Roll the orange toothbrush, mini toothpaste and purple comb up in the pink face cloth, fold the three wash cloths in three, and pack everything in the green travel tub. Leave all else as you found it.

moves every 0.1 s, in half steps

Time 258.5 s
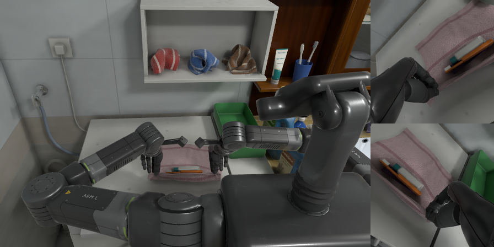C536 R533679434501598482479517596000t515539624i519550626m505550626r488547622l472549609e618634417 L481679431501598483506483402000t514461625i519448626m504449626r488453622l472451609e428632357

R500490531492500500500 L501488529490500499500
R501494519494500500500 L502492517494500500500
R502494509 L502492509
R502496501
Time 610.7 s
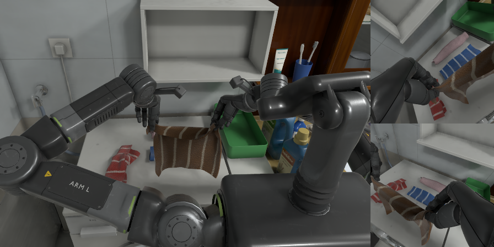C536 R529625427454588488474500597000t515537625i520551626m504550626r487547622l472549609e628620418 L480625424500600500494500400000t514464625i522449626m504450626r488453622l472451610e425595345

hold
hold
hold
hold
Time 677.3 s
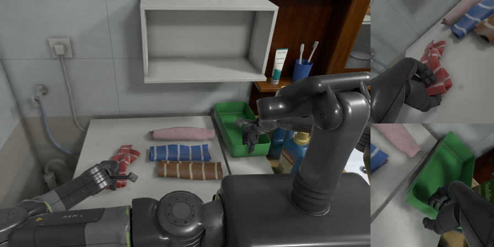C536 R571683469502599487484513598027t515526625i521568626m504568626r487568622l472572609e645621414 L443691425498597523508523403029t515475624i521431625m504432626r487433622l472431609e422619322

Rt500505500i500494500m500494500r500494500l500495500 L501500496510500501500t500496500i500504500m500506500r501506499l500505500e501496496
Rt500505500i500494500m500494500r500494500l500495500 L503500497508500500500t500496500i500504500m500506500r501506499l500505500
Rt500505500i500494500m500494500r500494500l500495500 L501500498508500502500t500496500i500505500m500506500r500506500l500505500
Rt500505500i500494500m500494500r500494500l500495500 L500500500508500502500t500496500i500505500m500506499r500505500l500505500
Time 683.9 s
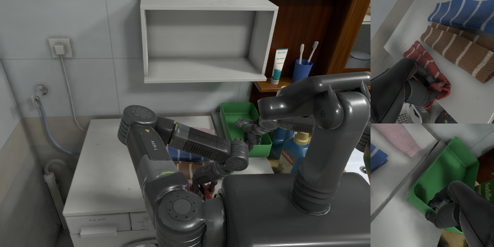C536 R572683469502599487484513598000t515538624i521552626m504551625r488549622l472549609e645621414 L526688415509599496593490465002t513464624i521447626m504447625r487452622l472451609e472614406

L534502505499500496500
L526502503
L516502500
L510500501501500498500
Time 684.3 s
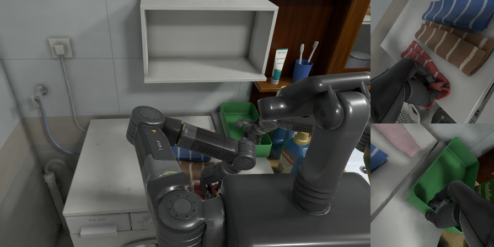C536 R572683469502599487484513598000t515538624i521552626m504551625r488549622l472549609e645621414 L532688416511599496593488465002t513464624i521447626m504447625r487452622l472451609e477616408

hold
Rt500516494m500498499
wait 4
L499498498
L497500497
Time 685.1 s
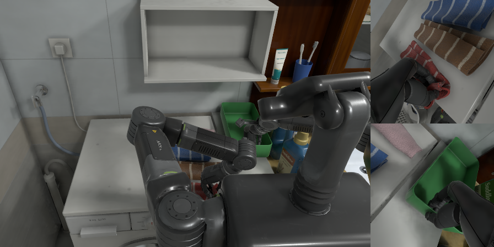C536 R572683469502599487484513598000t515538624i521552626m504551625r488549622l472549609e645621414 L533688416512599496593487465002t513464624i521447626m504447625r487452622l472451609e477616408

hold
hold
L501498498
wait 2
L501498498499500502500t503487495i500507497m500503498r500497500l499497500
L501500498501500502500t502499499i500495500m500492500r499489501l498488501
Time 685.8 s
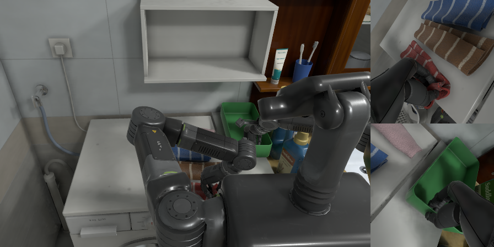C536 R572683469502599487484513598000t515538624i521552626m504551625r488549622l472549609e645621414 L533688416511599496593488465002t513464624i521447626m504447625r487452622l472451609e477616408

L500500500501500502500t502513500i500485501m500485500r499480501l499476501
L502502501501500504500t501517500i500483500m500481500r500479500l502480500
L504502499501500504500t501518500i500483499r501486499l502484499e517494505
L507500498501500502500t500509500i500486498m500491500r501491499l501492499e517486505
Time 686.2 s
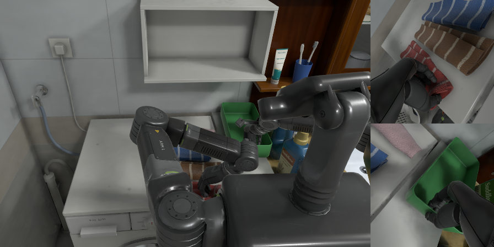C536 R572683469502599487484513598000t515538624i521552626m504551625r488549622l472549609e645621414 L533689416509600496593491465033t515478624i521431626m504429625r487431622l472428610e479616409

L509496496501500502500t500503500i500489498m501495500r500495499l500495499e519482505
L510496494m501496500r500496500e519484505
L510496494t500499500i500496500r500498500e515486504
L507496496i500501501
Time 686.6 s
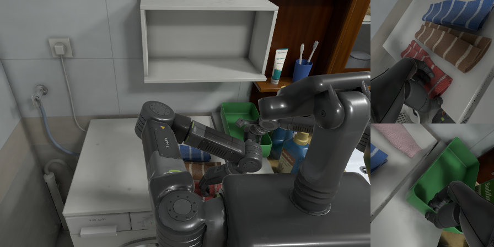C536 R572683469502599487484513598000t515538624i521552626m504551625r488549622l472549609e645621414 L535689416507600497593492465044t515481624i521421624m504423625r487425622l472423609e483612410

L505498497t500493499i500501501m500501500r500502500l500502500
Lt501488499i500505501m500503500
Lt501483497i500507500m500505499
Li500507499m500505499r500501500
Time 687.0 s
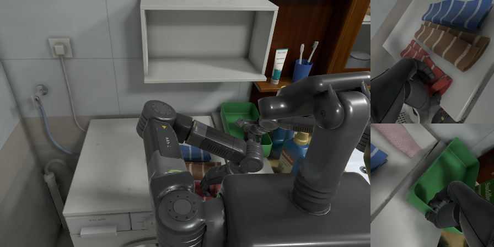C536 R572683469502599487484513598000t515538624i521552626m504551625r488549622l472549609e645621414 L536689416507600497593492465031t516471623i521424625m505426625r487427622l472425609e484612410

Lt500494499i500505500m500504500r500503500l500503500
Lt500501501i500501500r500504500l500504500
Lt499505502r500504500l500504500
Lm500502500r500504500l500504500
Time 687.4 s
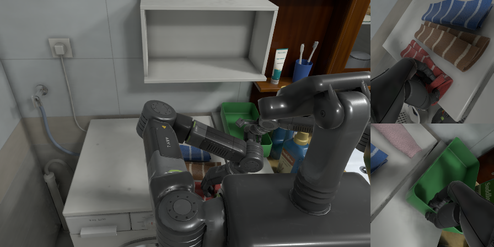C536 R572683469502599487484513598000t515538624i521552626m504551625r488549622l472549609e645621414 L536689416507600497593492465022t516466622i521428625m505429625r487430622l472428609e484612410

hold
L501496496t500503500i500499500m499500500r500501500l500501501
L505494495t500509501i500495501m499494501r500493500l500495501
L512486495t500518501i500490501m500488501r500485500l500485501
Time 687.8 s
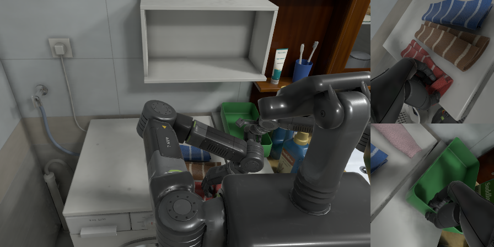C536 R572683469502599487484513598000t515538624i521552626m504551625r488549622l472549609e645621414 L536688416507600497593492465028t515471624i521427625m504429625r487432622l472430610e484612410

L516474494501504498500t500519501i500489501m500486501r500485500l501486500
L511462497501510498500i500492500m500490500r500488500e502470499
L495456505500516500500l500495499e489448493
L476456514502522501500e477440486
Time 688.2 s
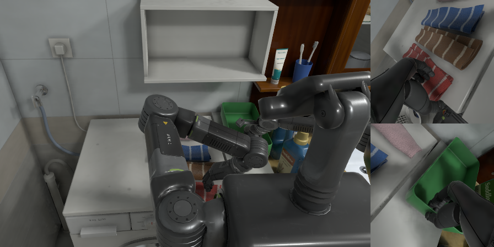C536 R572683469502599487484513598000t515538624i521552626m504551625r488549622l472549609e645621414 L538682416508600497591491459059t515490625i521416626m504416626r487416622l473416610e485606410

L462460521503526503500e459446481
Rt499516494i500492497m500499500 L454464525503526505500
L454466527503528505500
L454466527505528505500
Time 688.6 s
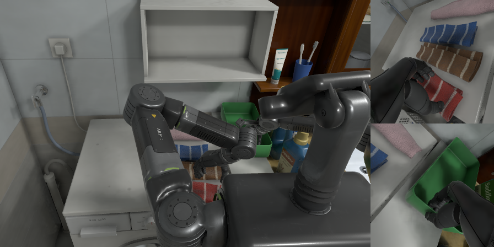C536 R572683469502599487484513598000t515538624i522552626m504552626r488549622l472549609e645621414 L529674421505600497581495442060t515490625i521415626m504415626r487415622l473414609e475597405

L454466527505528505500
L454468527505526505500
L453474531505526505500
L450482533507524506500
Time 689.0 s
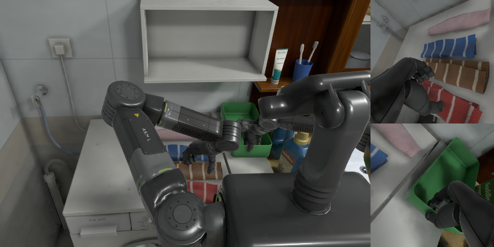C536 R572683469502599487484513598000t515538624i522552626m504552626r488549622l472549609e645621414 L519668427500600500568500427060t515490625i521415626m504415626r487415622l473414609e463592398

L447486536507524504500
L449488536507524504500
L447490536507524504500
L447490536507524504500
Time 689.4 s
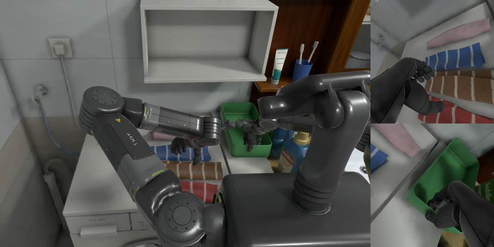C536 R572683469502599487484513598000t515538624i522552626m504552626r488549622l472549609e645621414 L508666436498600505554505416060t515490625i521415626m504415626r487415622l473414609e451593390

L447490536507524504500
L449490536508524502500
L449490536508524502500
L450490535507522504500
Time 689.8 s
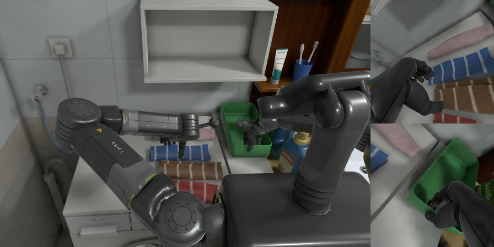C536 R572683469502599487484513598000t515538624i522552626m504552626r488549622l472549609e645621414 L497664444497599510538511408060t515490625i521415626m504415626r487415622l473414609e441595379

L457490530507520504500
L467492523506516502500
L480494513504510501500
L490496506
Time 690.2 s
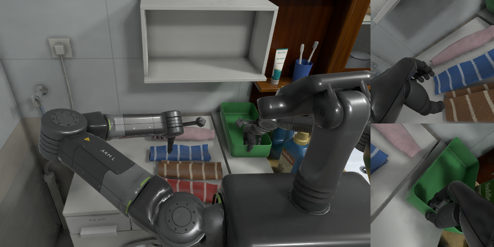C536 R571683469502599487484513598000t515538624i522552626m504552626r488549622l472549609e645621414 L489663449497599514526515405060t515490625i521415626m504415626r487415622l473414609e435598373

L498496501500502500500
hold
hold
L502498499
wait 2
L504498499
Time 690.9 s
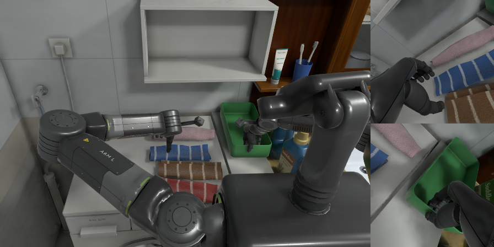C536 R571683469502599487484513598000t515538624i522552626m504552626r488549622l472549609e645621414 L488663450497599514525514404060t515490625i521415626m504415626r487415622l473414609e435598372

hold
hold
hold
R502498494
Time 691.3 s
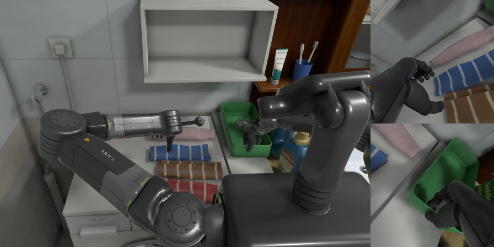C536 R571683469502599487484513598000t515538624i522552626m504552626r488549622l472549609e645621414 L489663450497599514525514404060t515490625i521415626m504415626r487415622l473414609e435598373

R499498487t499515495i498493497m500498499
R498498475500498500500t499514495
R496498466r500498499
R496498458500496500500 L503496497
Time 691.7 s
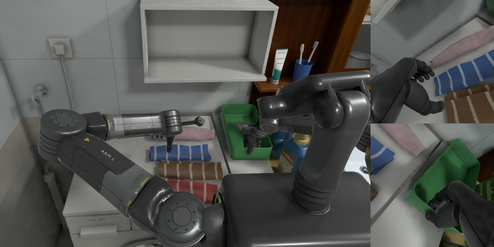C536 R571683463502599488483513598000t515539624i521553626m504552626r487549622l472549609e646621413 L489663450497599514525514404060t515490625i521415626m504415626r487415622l473414609e435598373

R498498452500496500500
R499498448500496500500
R499498448
R500498451
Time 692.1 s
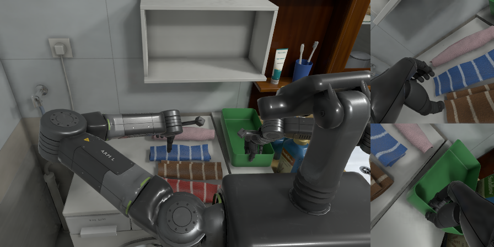C536 R570683454502599488481512597000t515539624i521553626m504552626r487549622l472549609e649621412 L489662450497599514525514404060t515490625i521415626m504415626r487415622l473414609e435598373

R501498449
R503498449
R503498449e509494496
R503498447
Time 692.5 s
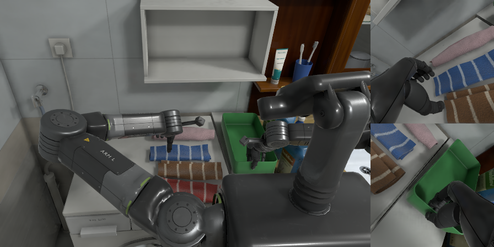C536 R571683443502599488481512597000t515539624i521553626m504552626r487549622l472549609e652621410 L489663450497599514525514404060t515490625i521415626m504415626r487415622l473414609e435598373

R503498449
R503498449
R503498449
R503498449
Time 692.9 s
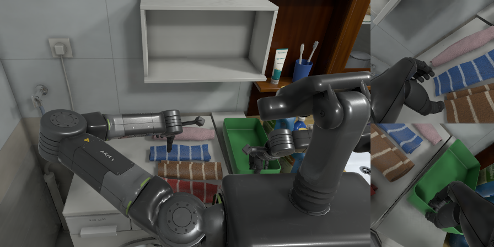C536 R571683432502599488481512597000t515539624i521553626m504552626r487549622l472549609e654622409 L489662450497599514525514404060t515490625i521415626m504415626r487415622l473414609e435598373

R503498449
R503498449
R503498449e500498500
R502500453e499498502
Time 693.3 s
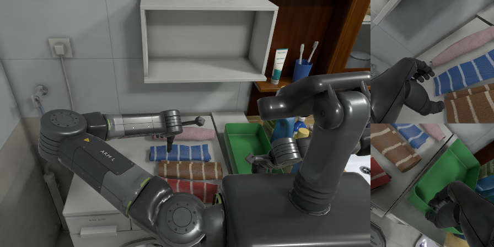C536 R572683422502599488481512597000t515539624i521553626m504552626r487549622l472549609e654623409 L489662450497599514525514404060t515490625i521415626m504415626r487415622l473414609e435598373

R502498461
R501498471
R501498482
hold
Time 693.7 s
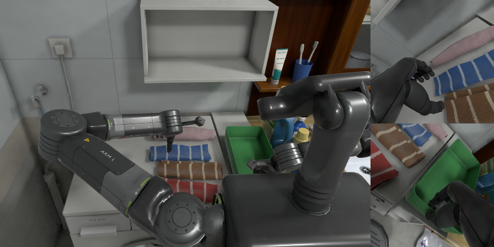C536 R572683417502599488481512597000t515539624i521553626m504552626r487549622l472549609e654623409 L489663450497599514525514404060t515490625i521415626m504415626r487415622l473414609e435598373

R501498496
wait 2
Rt499506498i500496499m500499500r500499500
Rt500501500i500499500m500499500r500500501
Rt500499500i500501500m500501500r500501500l500501500
Rt500499500i500502500m500502500r500502500l500502500
Rt500498500i500503500m500503500r500503499l500503500
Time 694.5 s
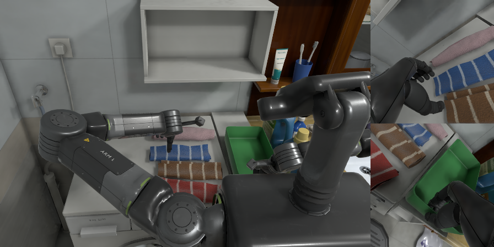C536 R572683417502599488481513597002t515536625i521555626m504553626r487550622l472550609e654623409 L489663450497599514525514404060t515490625i521415626m504415626r487415622l473414609e435598373

Rt500498500i500503500m500504500r500504500l500504500
Rt500492500i500508500m500510500r500513500l500510500
Rt500488500i500513500m500515500r500518501l500519500
Rt500487499i500514499m500515499r501514500l500517500
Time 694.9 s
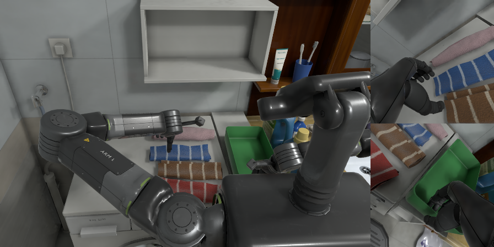C536 R572683417502599488481513597022t515528625i521565626m504565626r487564622l472564610e654623409 L489663450497599514525514404060t515490625i521415626m504415626r487415622l473414609e435598373

Rr501509500l500511500
Rt500496500i500505500r500506499l500507500
Rt500499500
hold
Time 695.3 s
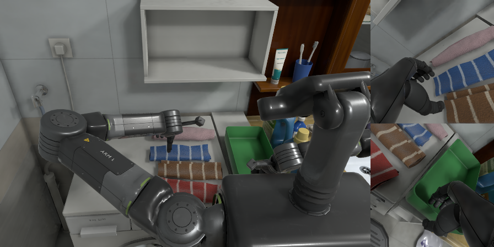C536 R572683417502599488481513597035t515522624i521572626m504572625r487572621l472574610e654623409 L489663450497599514525514404060t515490625i521415626m504415626r487415622l473414609e435598373

Rr500501500
hold
R502496499
hold
R501496498
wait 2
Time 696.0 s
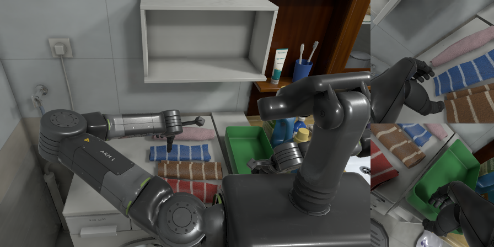C536 R572683417502599488481513597035t515522624i521572626m504572625r487573621l472574610e654623409 L489663450497599514525514404060t515490625i521415626m504415626r487415622l473414609e435598373

hold
R502490499t500494500i500505500m500506500r500505500l500506500 L500498500t500506500i500495500m500495500r500495500l501498500
R502482499t500489500i500511500m500511500r500511500l501508500 L499500504502502501500t500508500i500493500m500493500r500493500l501496499
R502470501502500501500t500484500i500516500m500516500r500514500l501513500 L495500511502506501500e501494498
R501458504504500501500t500487500i500513500m500513500r500513500 L490500516502508501500l500496499e499494496
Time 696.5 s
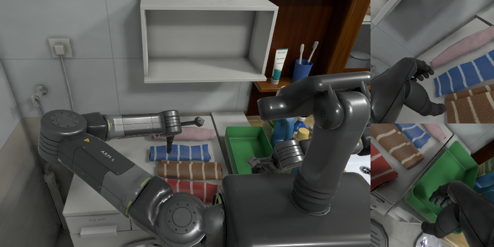C536 R572679417502599488481512597054t515513624i521582626m504582625r487582621l473583610e654621409 L488663451497599515524515404073t515497625i521409626m504409626r487409622l473410609e435598373

R497446512504500501500l500506499 L486500521502510501500l499498500e497500495
R493446519506500502500l500504499 L485502525502510501500l499498500e497506497
R484458537508500502500 L484502529502512501500l499499500e495510497
R477472556510498501500 L482504530502512501500e498508499
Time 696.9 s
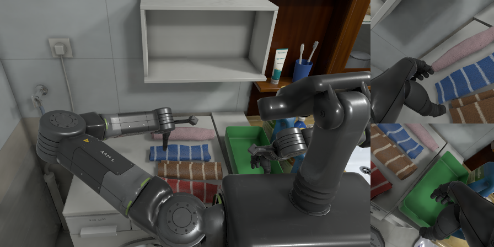C536 R570669422501600492481508598070t515504624i521589626m504589625r487590621l473589609e653615410 L485664457498599516516516403075t515498625i521409626m504408626r487408622l473408608e435598372

R471482565512498501500 L482504530502512501500l500498499
R470486569514498504500 L486504531502512501500
R470488569514498504500e472496511 L488506532502512501500
R468490568512500503500e472494513 L490506530502510501500
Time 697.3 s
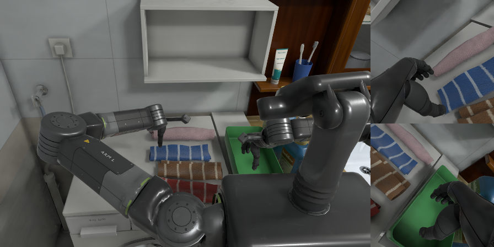C536 R563666437500600501479499598070t515504624i521589626m504590625r487590621l473591609e648614413 L481665464499599517507517402075t515498625i521409626m504408626r487408622l473406607e435599373

R466494566512500503500 L492508531
R465500563512498503500 L494510531502504501500l500501500
R463504563510498503500 L496510532
R461506564510498503500 L498510532502502499500l500500501
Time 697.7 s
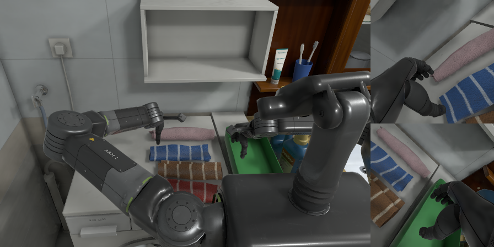C536 R555666451498600508478492597070t515504624i521589626m504590625r487590621l473591609e640615416 L479668471499598518504518402075t515498625i521409626m504408626r487408622l473407607e437600376

R461508564510498503500e455508513 L498512532502504499500l500499500
R461508562510498503500e453506513 L496510532502504501500
R459506564510500503500e454508511 L496510532
R459508562510500503500e450512510 L496512532502502501500
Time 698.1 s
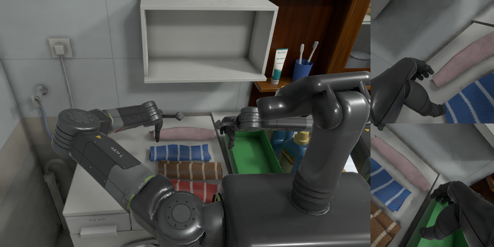C536 R545668466497599514477486596070t515504624i521589626m504590625r487590621l473591609e631617418 L478671478500598518502518402075t515498625i521409626m504408626r487408622l473406607e440602381

R461508562510498503500e450514508 L498510532502504501500
R463510565510498503500e451516506 L498512532502504501500e515522522
R468514566e450516503 L498510532e515524521
R472520567e444518502 L496510532502502501500
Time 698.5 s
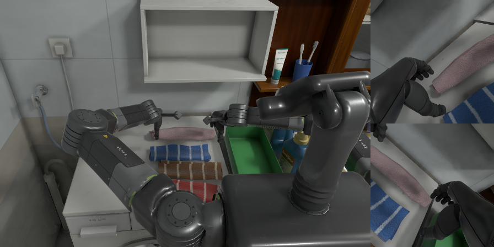C536 R537671480496598519477481595070t515504624i521589626m504590625r487590621l473591609e620620419 L477674486500598519499519402075t515498625i521409626m504408626r487408622l473406607e444605386

R477520566501500502500e444518500 L496510532502504501500
R480520563e443518498 L496512530
R484518556 L499508527500502500500
R489514543 L501504521
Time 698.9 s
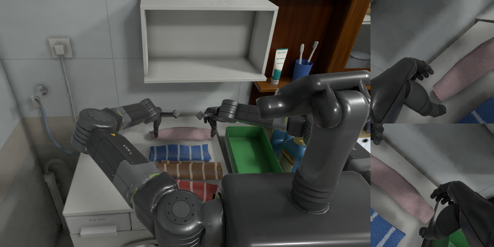C536 R532676493495598519476481595070t515504624i521589626m504590625r487590621l473591609e608623419 L476677493501598519497519402075t515498625i521409626m504408626r487408622l473406607e448607390

R492510529 L499502512502502501500
R496504515 L501500504
R498500506
L502496499
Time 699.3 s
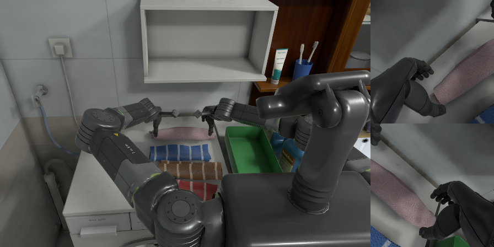C536 R530678498495598519477480595070t515504624i521589626m504590625r487590621l473591609e602625418 L476678495501598520496520402075t515498625i521409626m504408626r487408622l473406607e449608391

hold
hold
R502504501498502499500t500497500i500503499m500503500r500503500l500503499 L502504501498496499500t500501500i500498500m500498500r500498500l500499500
R501510504496504499500t500495500i500505499m500505500r500505500l500505498 L503510503496494499500
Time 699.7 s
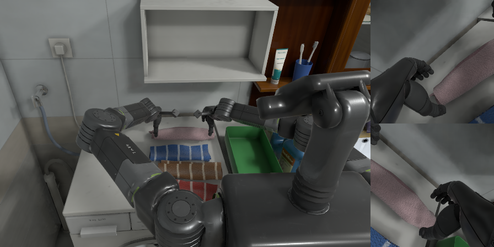C536 R530679499496598518478481596072t515503624i521590625m504591625r487591621l473592608e602625418 L476678495501598519498519402076t515499625i521408626m504408626r487407622l472405607e450608392

R500518508494508498500i500505500 L505514505496490501500
R502522509494508498500 L502516507496488501500t500501500
R502526507496506499500 L502522507496490501500
R503526505498506499500 L503526505496492501500
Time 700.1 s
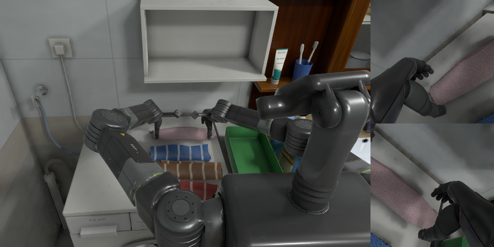C536 R530684501497599515482485597080t515499624i521595626m504594625r487595621l473596607e595628416 L476683497500599515505515401078t515500625i521407626m504407626r487406622l473406607e453611395

R502526501 L504528501498494501500
R501526498 L502528499500496500500
R502522499502502501500 L502524499
R503514497 L502518499500498500500
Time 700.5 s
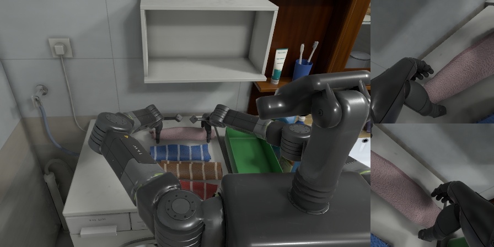C536 R530690501498599515484485598080t515499624i521595626m504594625r487595621l473596607e592631415 L476689497499599515507515401078t515500625i521407626m504407626r487406622l473406607e455614397

R503508497
L503502497
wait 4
R503496497 L501496498
L501494496
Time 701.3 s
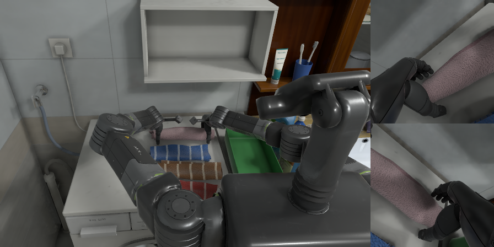C536 R530691501498599515484485597080t515499624i521595626m504594625r487595621l473596607e591632415 L476690497499599514508515401078t515500625i521407626m504407626r487406622l473406607e455615397

hold
hold
hold
Rt500506500i500496500m500495500r500495500l500496502 Lt500496500i500504500m500505500r500504500l500505502
hold
